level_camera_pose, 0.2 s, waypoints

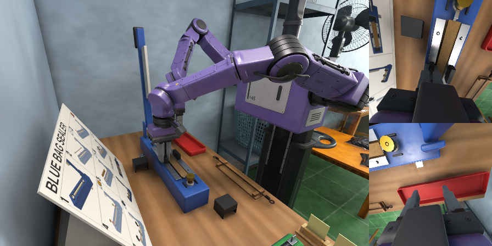R -33 330 792, 0 100 0, -49 0 87, 60. L -60 349 552, 0 100 0, 87 0 49, 11. Base. Camera 1231, 1 37 93, 100 -3 0
R492583448500600500451500587060 L485587388500600500587500549011 B500500500

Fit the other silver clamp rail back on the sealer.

R491582448500600500451500587060 L485587388500600500587500549000
